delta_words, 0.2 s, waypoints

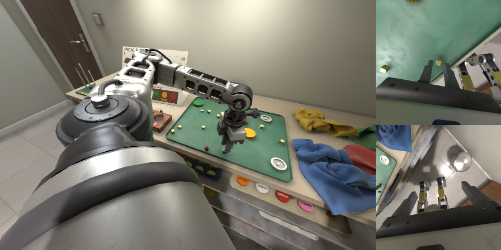R 367 125 -69, 0 100 0, 46 0 -89, 110. L 147 398 325, 0 100 0, 11 0 -99, 27. Base. Head 63 42. Camera 441, 0 67 75, 100 0 0

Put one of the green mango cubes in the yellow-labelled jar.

L down 15 tipaway 0 B500500500 E499500
